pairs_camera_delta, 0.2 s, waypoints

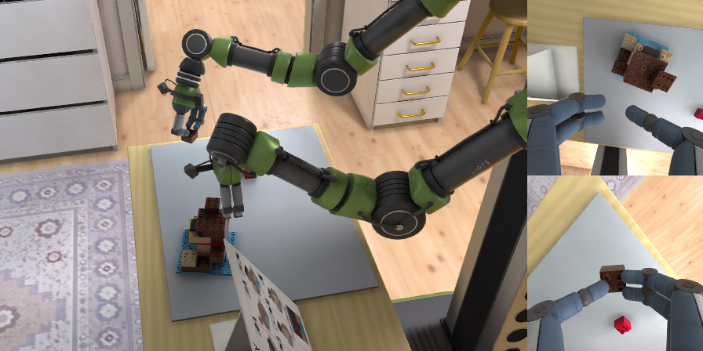R -193 -113 1746, -1 73 68, 44 -61 66, 14, tips 0 -16 129, 12 16 131, -12 16 131. L -72 65 1390, 0 78 63, -21 -61 76, 23, tips 0 21 129, 12 -19 130, -12 -20 130. Base. Camera 1200, 0 -73 -68

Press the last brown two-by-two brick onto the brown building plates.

R: position x=+12 y=+23 z=-64 rotation rx=+0.0 ry=-2.5 rz=-2.4 grip=-14 thumb thumb_x=+0 thumb_y=+10 thumb_z=-6 index index_x=+0 index_y=-8 index_z=-4 middle middle_x=+0 middle_y=-8 middle_z=-4 | L: position x=+47 y=+27 z=-38 rotation rx=+2.0 ry=-12.0 rz=-10.6 grip=+1 thumb thumb_x=+0 thumb_y=+0 thumb_z=+0 index index_x=+0 index_y=+1 index_z=+0 middle middle_x=+0 middle_y=+0 middle_z=+0 | base forward=+0 left=+0 turn_left=+0.0
